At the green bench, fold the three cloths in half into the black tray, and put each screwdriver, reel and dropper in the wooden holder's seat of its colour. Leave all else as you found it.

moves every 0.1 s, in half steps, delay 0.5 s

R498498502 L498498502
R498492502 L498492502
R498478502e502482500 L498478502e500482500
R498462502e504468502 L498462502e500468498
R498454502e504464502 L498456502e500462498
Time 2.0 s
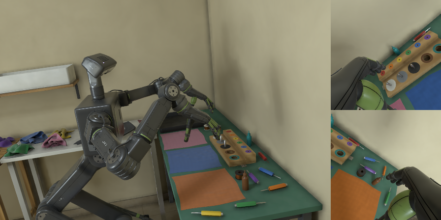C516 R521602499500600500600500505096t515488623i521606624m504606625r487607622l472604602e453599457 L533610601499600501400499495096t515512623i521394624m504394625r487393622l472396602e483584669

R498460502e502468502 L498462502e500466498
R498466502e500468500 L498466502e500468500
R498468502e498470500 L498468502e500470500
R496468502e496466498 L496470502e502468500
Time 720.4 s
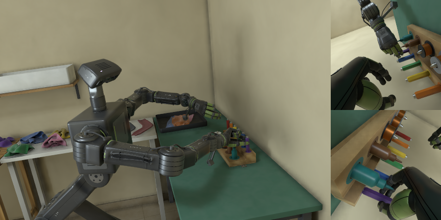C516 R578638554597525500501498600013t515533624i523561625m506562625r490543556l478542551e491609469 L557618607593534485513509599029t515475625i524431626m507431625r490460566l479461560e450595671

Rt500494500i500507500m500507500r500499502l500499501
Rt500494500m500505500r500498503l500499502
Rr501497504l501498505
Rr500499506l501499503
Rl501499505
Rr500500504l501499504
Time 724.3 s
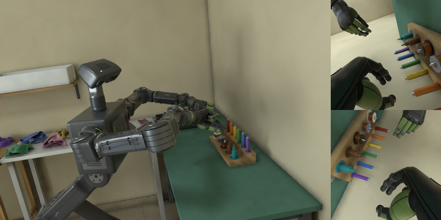C516 R545611538585547476529497596029t514525624i523569626m506569625r490541566l479539560e485578453 L556618609593535488509511599029t515475625i524431626m507431625r490460566l479461560e449595672

L481494554482472510500
L479498552482472510500
L479500552484472510500
L479498552484470510500
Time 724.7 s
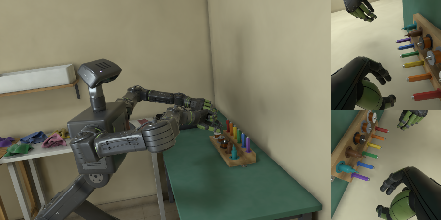C516 R545611538585547476529497596029t514525624i523569626m506569625r490541566l479539560e485578453 L553618621591540500489525596029t515475625i524431626m507431625r490460566l479461560e441592673

L477500554484470512500
L477502552484470512500
L477502552484470512500
L475502550484472510500
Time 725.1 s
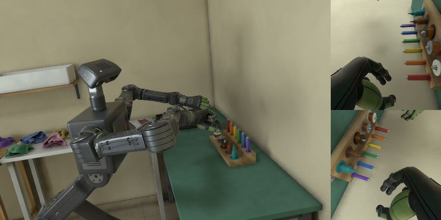C516 R545611538585547476529497596029t514525624i523569626m506569625r490541566l479539560e485578453 L548618634586549513467536587029t515475625i524431626m507431625r490460566l479461560e431588674

L472502548484472510500
L470504546482472512500
L468504546482470512500
L468504544484472512500
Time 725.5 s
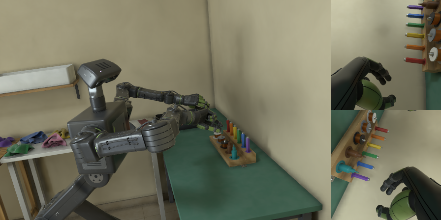C516 R544611538585547476529497596029t514525624i523569626m506569625r490541566l479539560e485578453 L543619646577559525445542572029t515475625i524431626m507431625r490460566l479461560e424584673

L466506544484472512500
L466506544482472512500
L464506542482472512500
L462508540482472512500
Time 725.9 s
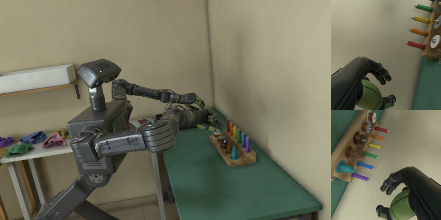C516 R544611538585547476529497596029t514525624i523569626m506569625r490541566l479539560e485578453 L536621658565569532427545552029t515475625i524431626m507431625r490460566l479461560e418578671

L462508538482472512500
L462510538480472512500e498454480
L460512536480474512500
L460512534480476512500
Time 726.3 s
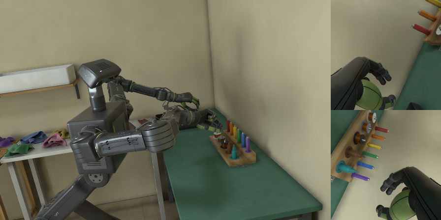C516 R544611538585547476529497596029t514525624i523569626m506569625r490541566l479539560e485578453 L528623668551579535414543529029t515475625i524431626m507431625r490460566l479461560e414570668

L458514532480474514500
L458516530480474514500
L458518528478476514500
L456520524478478516500
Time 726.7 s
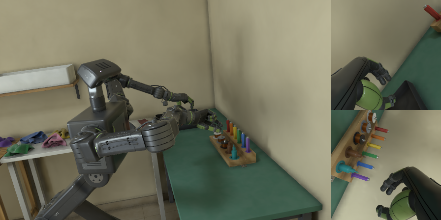C516 R544611538585547476529497596029t514525624i523569626m506569625r490541566l479539560e485578453 L519626677536588531407537503029t515475625i524431626m507431625r490460566l479461560e412561664

L458520520478478518500
L458522518478478516500
L462520516480480514500
L466516512482484514500
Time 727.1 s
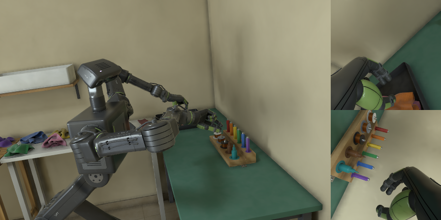C516 R544611538585547476529497596029t514525624i523569626m506569625r490541566l479539560e485578453 L510630684521595522406526480029t515475625i524431626m507431625r490460566l479461560e413551659

L476510508488490510500
L486506504494494506500
L492502502496496502500
hold
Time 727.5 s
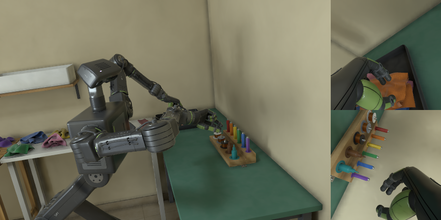C516 R544611538585547476529497596029t514525624i523569626m506569625r490541566l479539560e485578453 L500635689507599508408510461029t515475625i524431626m507431625r490460566l479461560e425538651

hold
hold
Lt500501500i500498500
Lt500509501i499489502m499507496
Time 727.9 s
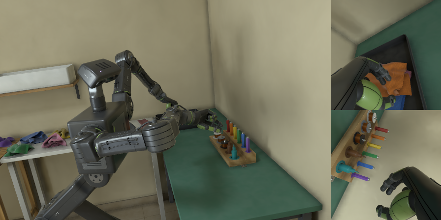C516 R545611538585547476529497596029t514525624i523569626m506569625r490541566l479539560e485578453 L496637690500600500411500454029t515475625i524431626m507431625r490460566l479461560e438534646

Lt500522502i497476502m498522478
Lt500531500i496470499m499523462
Lt500527497i495477496m498514462
Lm500503477
Li495496498m501502491
Li497499499m501500494
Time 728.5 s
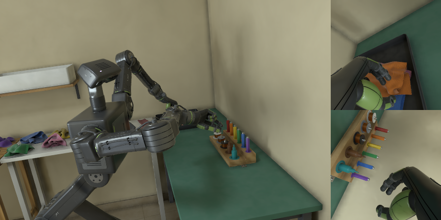C516 R544611538585547476529497596029t514525624i523569626m506569625r490541566l479539560e485578453 L495637690500600500411500454032t515477625i524427626m506433624r490460566l479461560e439533646

hold
Lt500489501i499516501
L498500498i499518502
L500502500500502500500t500486501i500515501
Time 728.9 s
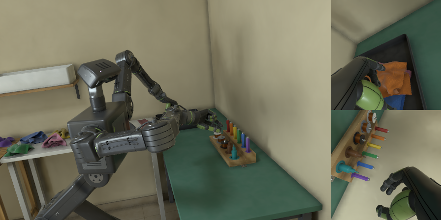C516 R544611538585547476529497596029t514525624i523569626m506569625r490541566l479539560e485578453 L495637690500600500411500454070t515511623i518395624m505456579r490460566l479461560e439533646

L500504500t500488500i500513500
L500504502500504500500t500488500i500511500
L500506502502504500500t500489500i500512500
L500506502502504500500t500489500i500512500
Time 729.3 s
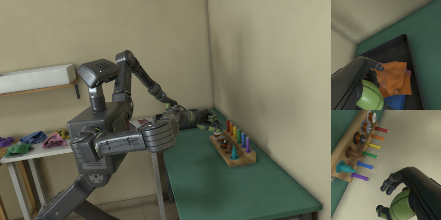C516 R544611538585547476529497596029t514525624i523569626m506569625r490541566l479539560e485578453 L495637690500600500411500454066t515509624i515400625m506456575r490460566l479461560e439533646

L500506502500506500500t500490500i500507500
L500508502t500491500i500506500
L502508502500504500500t500497500i500502500
L502506502500504500500t501491498i502513497m500500499r500500499l500500499
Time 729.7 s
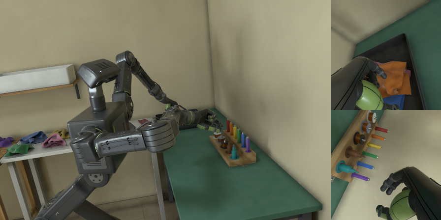C516 R544611538585547476529497596029t514525624i523569626m506569625r490541566l479539560e485578453 L496639691500600499411500455038t515492625i515420625m506456575r490460566l479461560e439535647

L500506502500504500500t500496500i500502500m501500500r500500501l501500500
L500508502502506500500t501490498i501509498m500500499r500500499l500500499
L500508502t502479494i503518493m500500497r500500498l500500498
L500506502500504500500t499501501i499496501m500500501r500500501l500500501
